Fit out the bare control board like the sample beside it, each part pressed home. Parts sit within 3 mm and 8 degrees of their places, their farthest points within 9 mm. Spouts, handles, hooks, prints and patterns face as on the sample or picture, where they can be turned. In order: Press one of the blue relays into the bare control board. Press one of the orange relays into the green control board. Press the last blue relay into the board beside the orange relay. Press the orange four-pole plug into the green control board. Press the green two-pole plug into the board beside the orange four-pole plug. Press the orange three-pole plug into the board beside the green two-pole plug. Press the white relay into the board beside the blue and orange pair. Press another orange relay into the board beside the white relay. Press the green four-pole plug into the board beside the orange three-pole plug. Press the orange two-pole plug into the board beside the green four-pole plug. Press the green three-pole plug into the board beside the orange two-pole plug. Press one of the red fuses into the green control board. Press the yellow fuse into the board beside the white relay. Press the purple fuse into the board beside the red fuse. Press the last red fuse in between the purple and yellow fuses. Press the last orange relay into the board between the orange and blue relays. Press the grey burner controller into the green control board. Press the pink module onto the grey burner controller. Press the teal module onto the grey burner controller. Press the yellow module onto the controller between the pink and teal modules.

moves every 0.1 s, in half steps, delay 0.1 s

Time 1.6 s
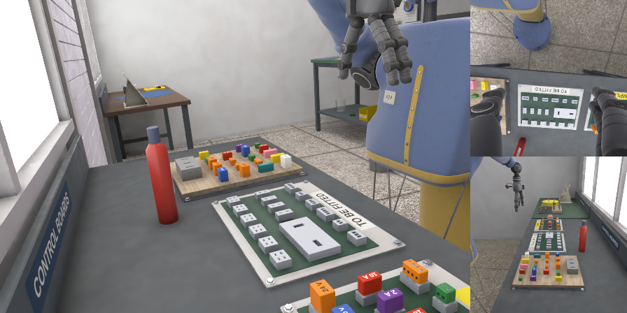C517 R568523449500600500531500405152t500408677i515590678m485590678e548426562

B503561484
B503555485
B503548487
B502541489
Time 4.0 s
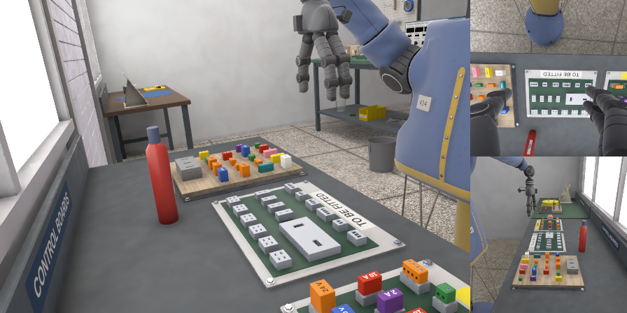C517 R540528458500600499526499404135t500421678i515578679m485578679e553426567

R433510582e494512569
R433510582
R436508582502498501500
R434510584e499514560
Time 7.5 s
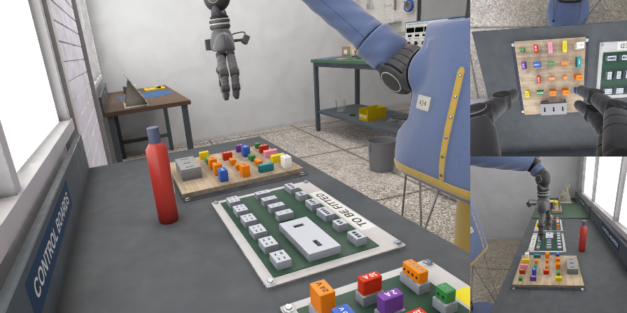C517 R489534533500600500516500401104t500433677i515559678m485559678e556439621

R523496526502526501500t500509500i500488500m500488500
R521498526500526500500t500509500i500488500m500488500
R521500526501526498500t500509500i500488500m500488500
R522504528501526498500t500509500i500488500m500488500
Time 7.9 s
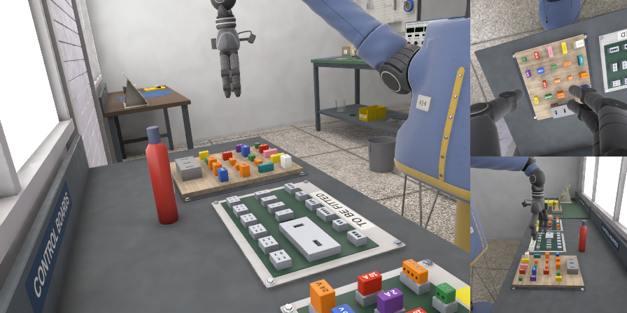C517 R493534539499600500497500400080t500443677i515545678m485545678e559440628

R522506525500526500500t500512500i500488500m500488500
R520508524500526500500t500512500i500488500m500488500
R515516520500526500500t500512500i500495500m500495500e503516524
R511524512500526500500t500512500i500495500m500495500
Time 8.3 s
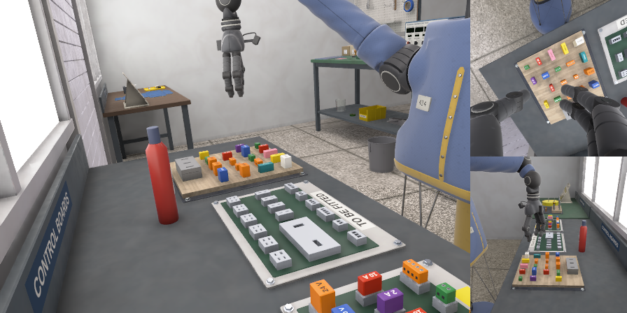C517 R497536545500600500478500402052t500456676i515530678m485530678e561444635

R507530505500524500500t500512500i500497500m500497500
R504532501500524500500t500501500i500499500m500499500
R503530500500526500500t500506498i500493498m500493498
R504530498500526500500t500503500i500499500m500499500
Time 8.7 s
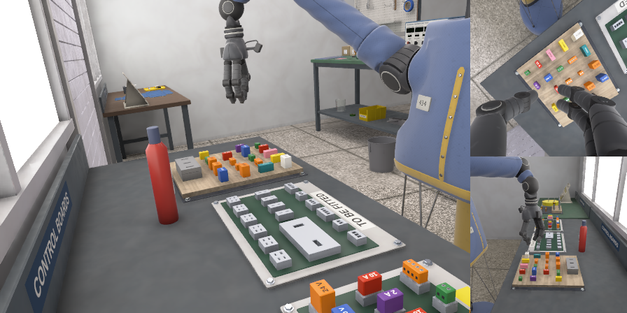C517 R498542547500600500460499408035t500469676i515526678m485526678e560447638

R504532498500526500500
R504532498500526500500t500503501e487518505
R501532498500526500500t500506498i500495499m500495499
R504530498500526500500t500501500i500501500m500501500
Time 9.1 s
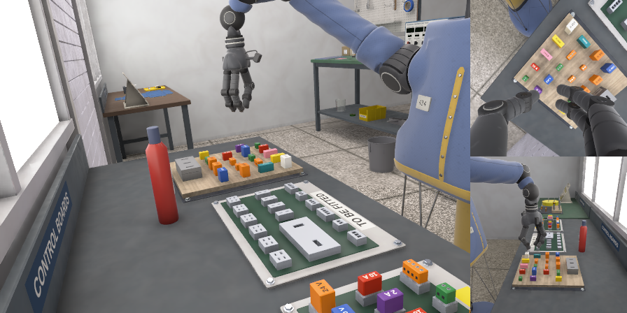C517 R498549547500600500443500418030t500472676i515524678m485524678e557451639

R504532498500526500500
R503532500502526501500t500498501
R501532498500526500500
R502530497499526502500
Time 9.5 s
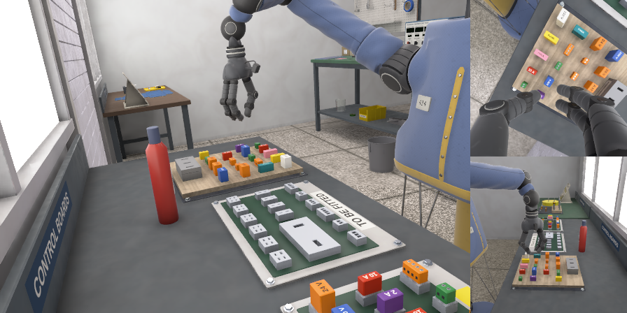C517 R498556547500600500429500430029t500474676i515525678m485525678e554455639

R503532500499524502500e490518508
R504532501500526500500
R504530498500526500500
R502530497500526500500
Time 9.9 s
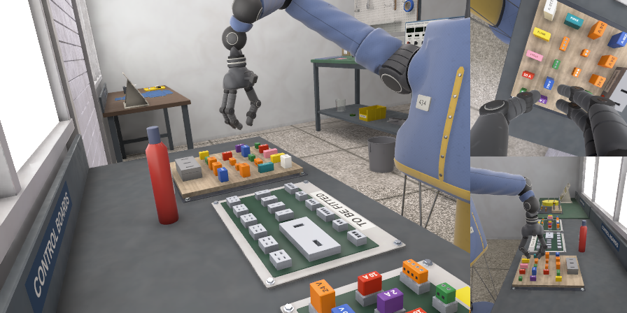C517 R498564547500600500417500445029t500473676i515525678m485525678e551458640

R501532498499526502500
R503532500499526502500
R504532501500522500500
R503528500502518501500e490516500
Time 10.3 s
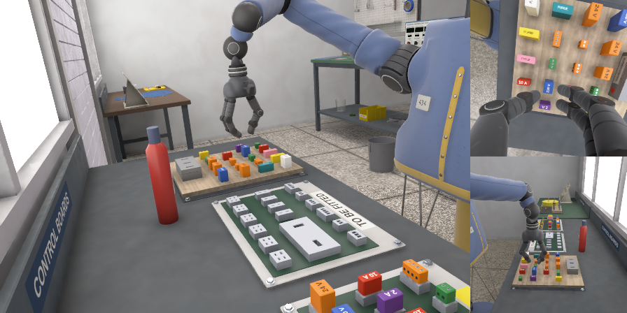C517 R498571547500600500408500462029t500473676i515525678m485525678e548462641

R502522497e493510500
R502514497500504500500
hold
R503500500
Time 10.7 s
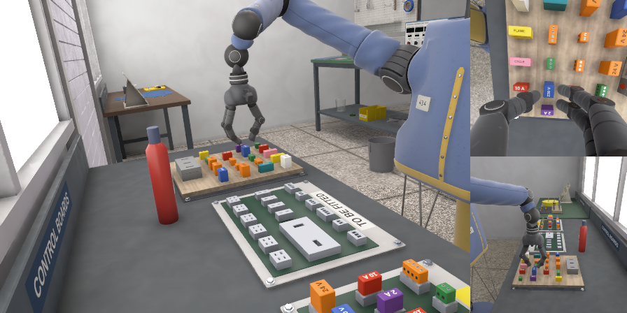C517 R498576547500600500405500469029t500473676i515525678m485525678e546464641

hold
hold
R502504497
R502514497
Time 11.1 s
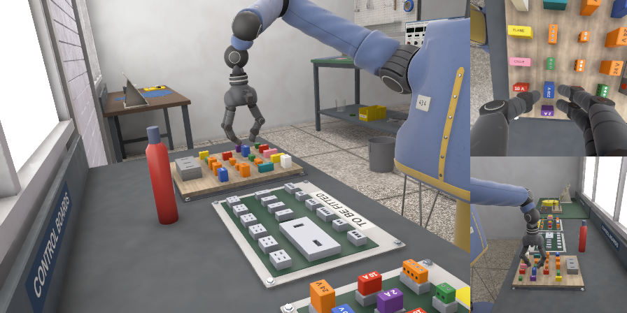C517 R498577547500600500405500470029t500473676i515525678m485525678e546465641

R504522498
R503520500
R503514500
R501508498
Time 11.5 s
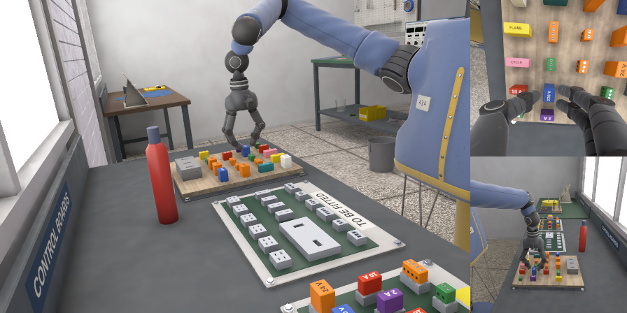C517 R498581547500600500405500469029t500473676i515525678m485525678e545467641

R502504497
hold
R503498500
hold
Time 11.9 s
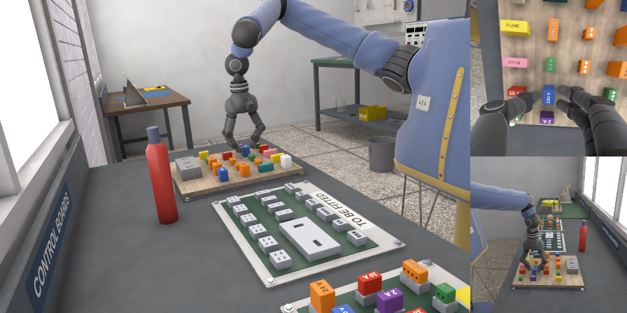C517 R498582547500600500405500470029t500473676i515525678m485525678e544468641

hold
hold
Rt500504500i500496500m500496500
hold
Rt500504500i500496500m500496500
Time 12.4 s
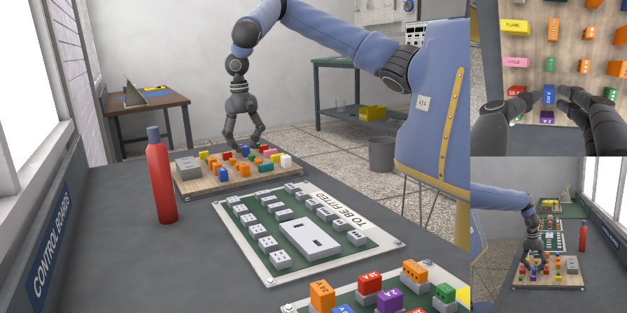C517 R498582547500600500405500470028t500474676i515524678m485524678e544468641

Rt500504500i500496500m500496500
Rt500499500i500496500m500496500
Rt500504499i500497499m500497499
Rt500515494i500490496m500490496
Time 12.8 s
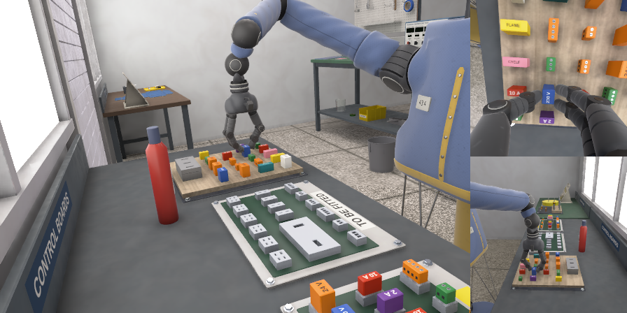C517 R498582547500600500405500470021t500477677i515520678m485520678e544468641

Rt500525489i500484493m500484493
R504494498t500527487i500481492m500481492
R504486498t500526488i500480492m500480492
R504476498e508490503
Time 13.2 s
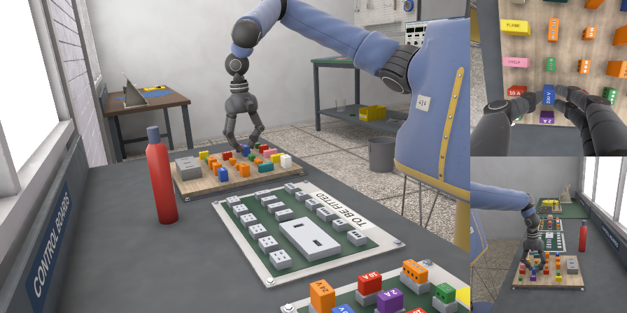C517 R498582547500600500405500470017t500480675i515519677m485519677e544468641

R503468500e510486502
R501462498e513484502
R502456497
R503454485500490500500
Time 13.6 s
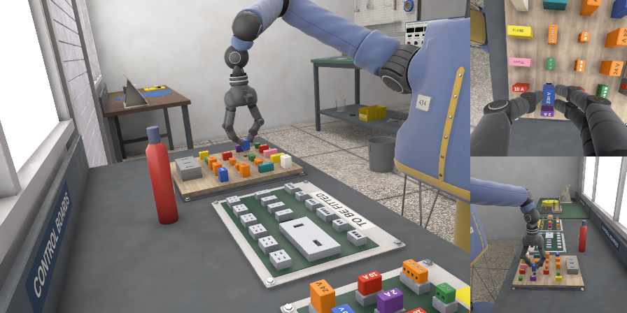C517 R498576547500600500405500470017t500480675i515519677m485519677e546464641

R505456465500474500500
R507466437500458500500
R510482409502446501500e473468430
R511494390500442500500e466470413
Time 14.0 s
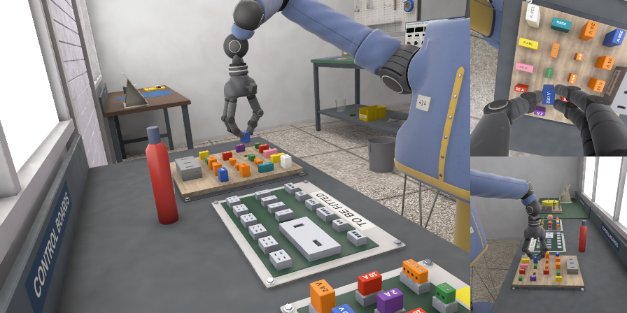C517 R499568538500600500414500449017t500480675i515519677m485519677e546459636

R510496385500442500500e465474410
R511498386498440499500e465480410
R512498389497440500500e470482411
R512498389497440500500e474486408
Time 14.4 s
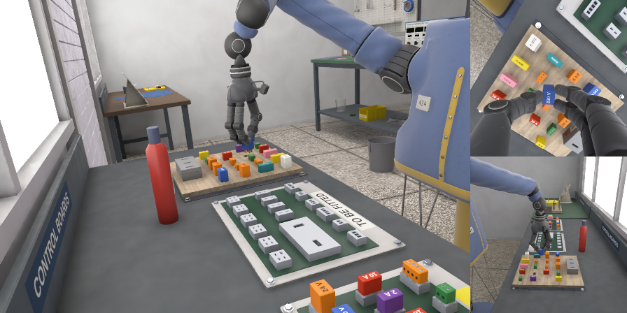C517 R501568514500600500443500418017t500480675i515519677m485519677e539452615

R511498386497440500500e474488404
R510496385497440500500e478488402
R510498388497440500500e483488403
R511500386497440500500e486492400
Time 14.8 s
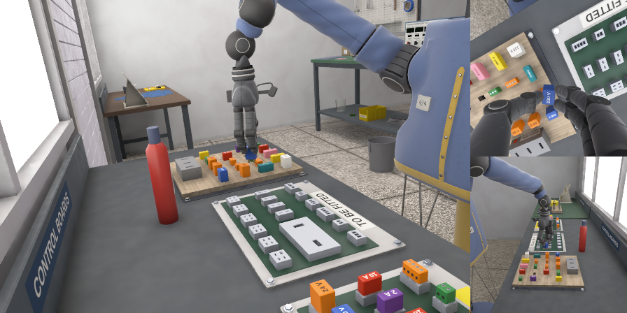C517 R502568491500600500483500401017t500480675i515519677m485519677e535448594

R511498386499442502500e490494398
R510496388499442502500e493494398
R512496389498440499500e499494397
R511498386498440499500e503496395
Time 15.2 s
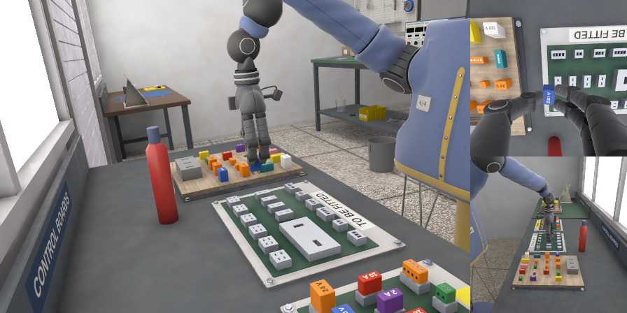C517 R503568467500600499526499403017t500480675i515519677m485519677e533445571

R511500386497442500500e508500394
R511498386497440500500e513500394
R512498389497440500500e515502394
R512498389497442500500e521504390
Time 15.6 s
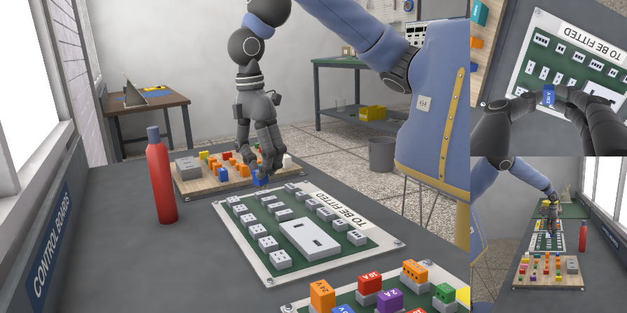C517 R505568443502600499565498424017t500480675i515519677m485519677e535444548

R510498388499442502500e526506389
R510498388499440502500e533508386
R510498388498440499500e537512387
R511498386498440499500
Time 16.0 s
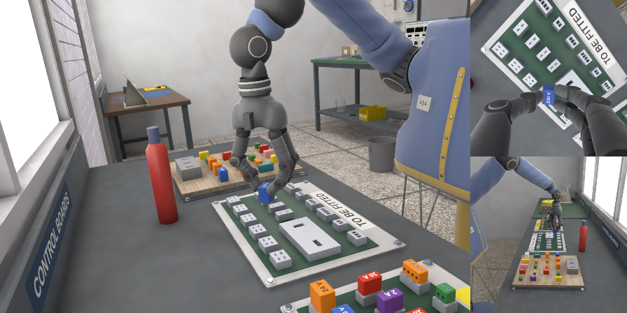C517 R507568420502600500591498458017t500480675i515519677m485519677e542444524

R511498386497440500500
R510506395499442502500e524540402
R508520408499442502500e506558414
R507534434497444500500e493558437
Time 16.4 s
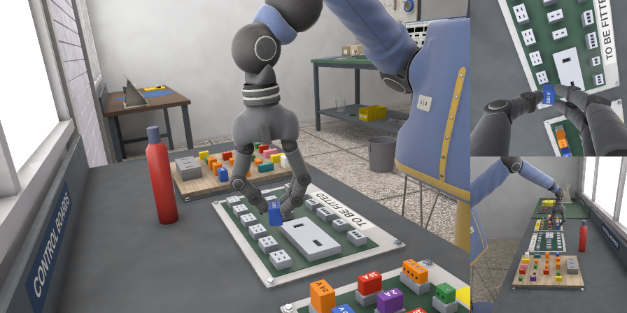C517 R508569397503600501600497500017t500480675i515519677m485519677e550449501

R505540469497452500500e482548470
R502530494499466502500e473538493
R502520504e474532499
R502506504499496502500
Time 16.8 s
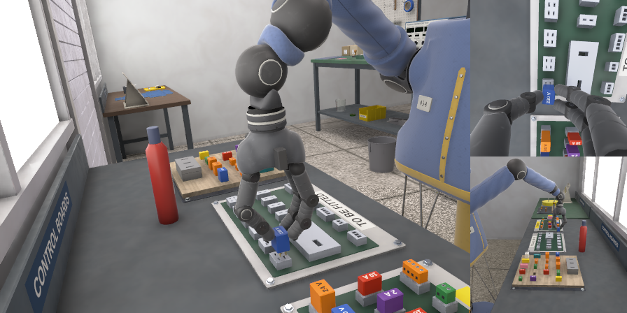C517 R508577390503600502595497530017t500480675i515519677m485519677e548458493

R503502502
hold
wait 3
R500498503
hold
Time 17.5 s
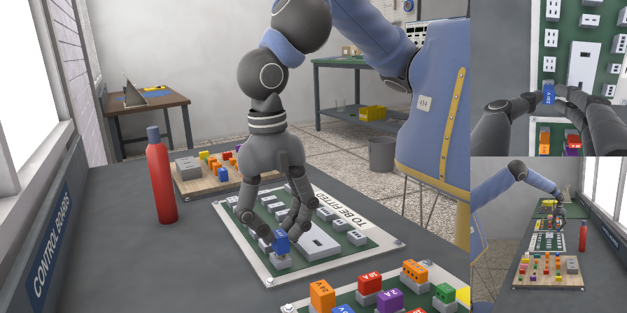C517 R508578391502600501595498530017t500480675i515519677m485519677e546460493

hold
hold
R502496504500498500500
hold
